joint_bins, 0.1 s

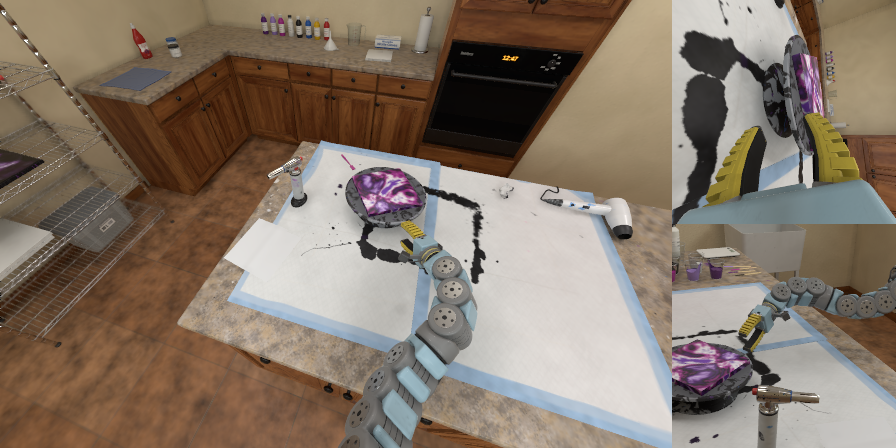R joints 40 10 -14 19 36 -26 26, 830 -49 999, 76 53 -38, 31 22 93, 52. Torso joints 323. Camera 292 22 1666, 60 18 -78, 30 -96 0

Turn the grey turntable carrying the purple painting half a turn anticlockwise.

116 124 127 134 112 130 141 141 128
